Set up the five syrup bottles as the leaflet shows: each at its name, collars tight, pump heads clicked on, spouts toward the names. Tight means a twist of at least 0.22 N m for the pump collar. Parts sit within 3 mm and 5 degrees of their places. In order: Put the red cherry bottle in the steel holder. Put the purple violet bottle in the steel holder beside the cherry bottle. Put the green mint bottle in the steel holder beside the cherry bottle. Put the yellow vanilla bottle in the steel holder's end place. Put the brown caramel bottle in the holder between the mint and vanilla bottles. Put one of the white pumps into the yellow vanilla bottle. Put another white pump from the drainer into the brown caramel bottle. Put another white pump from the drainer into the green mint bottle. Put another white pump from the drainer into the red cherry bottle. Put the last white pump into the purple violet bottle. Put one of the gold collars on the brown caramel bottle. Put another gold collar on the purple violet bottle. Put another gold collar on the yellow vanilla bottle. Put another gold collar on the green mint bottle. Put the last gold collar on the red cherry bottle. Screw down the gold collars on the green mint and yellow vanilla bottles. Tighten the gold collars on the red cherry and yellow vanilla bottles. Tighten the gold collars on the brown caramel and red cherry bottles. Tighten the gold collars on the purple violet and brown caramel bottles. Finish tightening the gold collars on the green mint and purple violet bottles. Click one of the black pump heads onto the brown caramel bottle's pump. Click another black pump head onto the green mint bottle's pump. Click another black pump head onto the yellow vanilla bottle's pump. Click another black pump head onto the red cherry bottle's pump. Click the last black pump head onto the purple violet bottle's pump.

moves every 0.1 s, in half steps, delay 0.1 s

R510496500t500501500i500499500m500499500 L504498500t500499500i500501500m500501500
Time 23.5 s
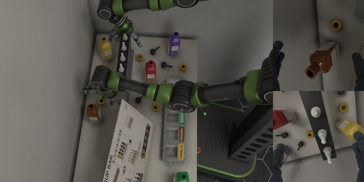C565 R480823467500600500404500528126t500425646i512574647m488574647e545737466 L448841401454588514584548475126t500575645i512426647m488426647e543778373

R504494498500504502500t500509500i500491500m500491500 L502494504502500504500t500491500i500509500m500509500
R498494494500512504500t500512500i500488500m500488500e500492502 L498488508503498512500t500488500i500512500m500512500
R483488485500526510500t500511499i500489499m500489499e504514500 L493472518509494528500t500489500i500511500m500511500
R469482474499544514500t500510499i500490499m500490499e508530500 L491450528516490545500t500489500i500511500m500511500
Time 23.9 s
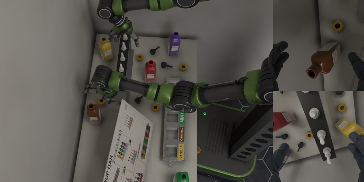C565 R479823466498600500406498534108t500437646i512562647m488562647e545736466 L447839402449585515581553477109t500564646i512438647m488438647e545781372

R454472462495562516500t500511500i500489500m500489500e514532499 L496422534523488557500t500489500i500511500m500511500
R448462451489578515500t500512500i500488500m500488500e508526498 L508396534529488566500t500489500i500511500m500511500
R453458446489584511500t500512500i500488500m500488500 L525380527531488568500t500489500i500511500m500511500
R469460444490582505500t500501500i500499500m500499500 L537370516531488566500t500489500i500511500m500511500
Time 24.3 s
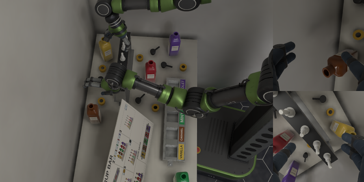C565 R469817459490599499427493568080t500451645i512548647m488548647e547743466 L447824407422560521559580492082t500550646i512451647m488451647e561791369

R498472450498570500500t500512500i500491500m500491500 L544372500529492564500t500489500i500511500m500511500
R534486460510558497500t500505500i500495500m500495500 L549376482525496563500t500489500i500511500m500511500
R570500469518550493500 L552384465519498565500t500497500i500503500m500503500
R601512479522546493500t500513498i500489499m500489499 L557392447513500567500t500485497i500512498m500512498
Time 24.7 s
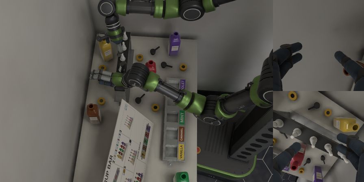C565 R471814451492599506457491590068t500457646i512542647m488542647e555759462 L454803406406525524527596507059t500539646i512462647m488462647e579799364

R621520486518542493500t500499500i500499500m500499500 L559396435505500568500t500498500i500501500m500501500
R631528488508540494500t500497500i500502500m500502500 L560400427499500568500t500485497i500512498m500512498
R631532490498536496500 L560400425495496566500t500502501i500500501m500500501
R629538488488534497500 L558400427495494562500
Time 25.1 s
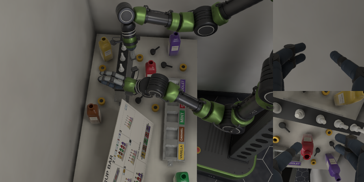C565 R492818449498599514479486597066t500458645i512541646m488541646e574780460 L463785394404488524490599508040t500528644i512471646m488471646e597803357

R619544488484528499500 L558396431495492556500
R603552487482524499500 L555394433499492552500i500498500m500498500
R577552490486516499500 L553392435502490548500
R546546494492510498500 L551392436506488546500
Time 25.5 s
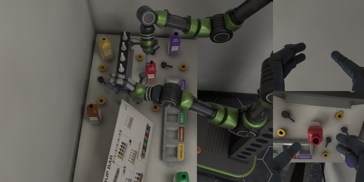C565 R510826447499600505494495600067t500457645i512542646m488542646e592793461 L473766383411460520460592506049t500534646i512467647m488467647e609803354

R522532497 L553390439508488546500
L555390439508488544500
L559392441508488544500
L565394441508488542500
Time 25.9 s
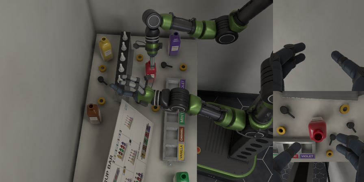C565 R512831446500600504496496600067t500457645i512542646m488542646e596794461 L482748372423438513438578506049t500534646i512467647m488467647e615802353

L571396443508488542500
L577398446508490542500
L579406450506490540500
L576414456506490538500
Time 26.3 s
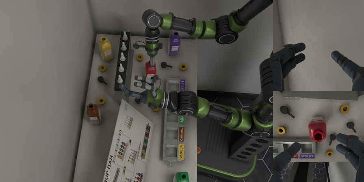C565 R512831446500600504496496600067t500457645i512542646m488542646e596794461 L494730363439421505421561505049t500534646i512467647m488467647e619802354

R502500500 L566430463504492532500
L551450475503494524500
L533470484501496516500
L518484491
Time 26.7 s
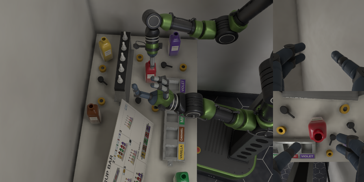C565 R512831446500600504496496600067t500457645i512542646m488542646e596794461 L503720358452412502412548502049t500534646i512467647m488467647e622801354

hold
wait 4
R504498500 L504498500
R504496500
L506498500
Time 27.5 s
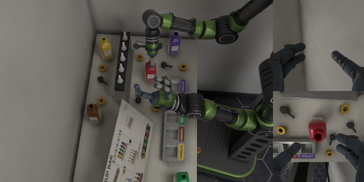C565 R512831446500600504496496600067t500457645i512542646m488542646e596794461 L504720357453412501412547502049t500534646i512467647m488467647e622801354

hold
L504498500
hold
hold
R502510502
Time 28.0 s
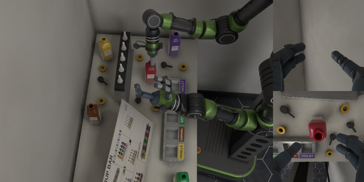C565 R512830446500600504496496600067t500457645i512542646m488542646e596794461 L504720357453412501412547502049t500534646i512467647m488467647e622801354

R500522502500500502500
R500540502
R500554500498500502500
R502564500
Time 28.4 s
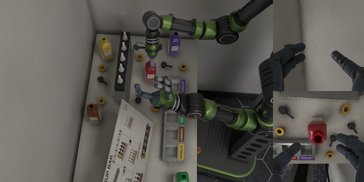C565 R512836446500600504496496600067t500457645i512542646m488542646e597795461 L504720357453412501412547502049t500534646i512467647m488467647e622801354

R502570500
R504570500
R504568500
R504556500
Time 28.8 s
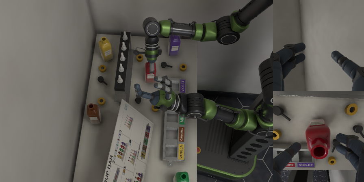C565 R512848446500600503496497600067t500457645i512542646m488542646e598795461 L504720357453412501412547502049t500534646i512467647m488467647e622801354

R502540502
R502522502
hold
R502502500
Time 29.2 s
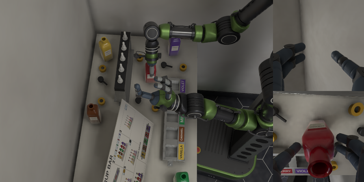C565 R512853446500600503496497600067t500457645i512542646m488542646e598795461 L504720357453412501412547502049t500534646i512467647m488467647e622801354

hold
hold
Rt500505500i500495500m500495500
hold
Rt500505500i500495500m500495500
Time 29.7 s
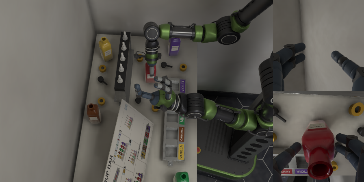C565 R512853446499600503496497600061t500460645i512538646m488538646e598795461 L504720357453412501412547502049t500534646i512467647m488467647e622801354

Rt500505500i500495500m500495500
Rt500505500i500495500m500495500
Rt500505500i500495500m500495500
Rt500501500i500499500m500499500
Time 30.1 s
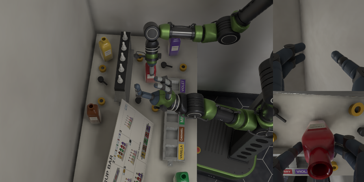C565 R512853446499600503496497600051t500466645i512534647m488534646e598795461 L504720357453412501412547502049t500534646i512467647m488467647e622801354

Rt500510498i500492499m500493499
Rt500520495i500485497m500485497
Rt500528491i500479495m500479495
R502492500t500526492i500479495m500479495
R502480500t500527491i500477494m500477494
R502458498
R504428494
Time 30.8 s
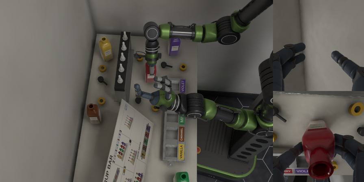C565 R512852446500600503496497600049t500467645i512533646m488533646e598796461 L504720358453412501412547502049t500534646i512467647m488467647e622801354

R513410485
R523414471500504500500
R540432452500508500500
R556454431500512500500
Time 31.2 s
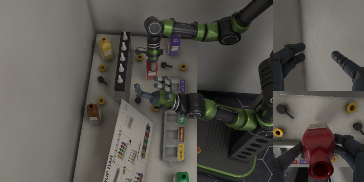C565 R515838442499600503498497600049t500468645i512533646m488533646e600796460 L504720357453412501412547502049t500534646i512467647m488467647e623801354

R570468413500514500500
R579476404500516500500
R583482398500514500500
R585490396500512500500
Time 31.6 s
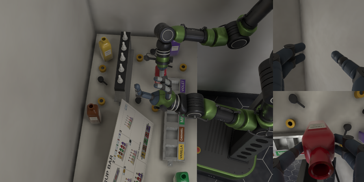C565 R527834427499600504506496600049t500468645i512533646m488533646e611800457 L504720357453412501412547502049t500534646i512467647m488467647e622801354

R581500402
R570510413498502500500
R551520434
R532526460
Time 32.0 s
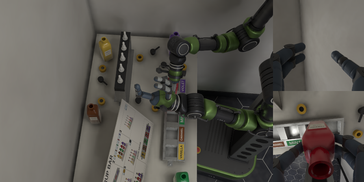C565 R539836412500600504509496600049t500467645i512533646m488533646e620801455 L504720357453412501412547502049t500534646i512467647m488467647e622801354

R517524481
hold
L504498502
hold
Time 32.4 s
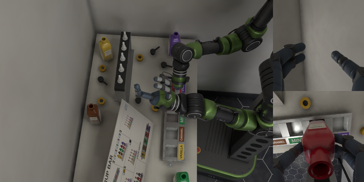C565 R541840409500600503509497600049t500468645i512533646m488533646e621802455 L504720357453412501412547502049t500534646i512467647m488467647e622801354

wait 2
R502502502
R504510504
R504520504
R504524502
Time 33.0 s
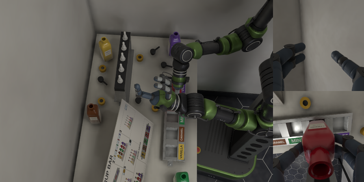C565 R541841410500600503509497600049t500468645i512533646m488533646e622802456 L504720357453412501412547502049t500534646i512467647m488467647e622801354

R502526500
R502528500502500500500
R502530498
R500530498
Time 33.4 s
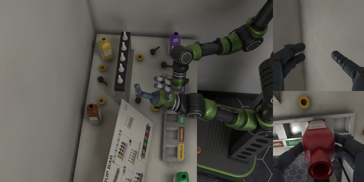C565 R541846410500600504509496600049t500468645i512533646m488533646e623802456 L504720357453412501412547502049t500534646i512467647m488467647e622801354

R500530498
R502526500500500500500
hold
hold
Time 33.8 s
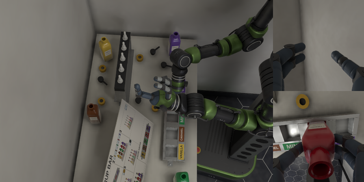C565 R541852409500600504509496600049t500468645i512533646m488533646e623802456 L504720357453412501412547502049t500534646i512467647m488467647e622801354

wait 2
R502502500t500520495i500482496m500483496
Rt500507499i500494499m500494499
Rt500499500i500501500m500501500
Rt500498500i500502500m500502500
Rt500497500i500503500m500503500
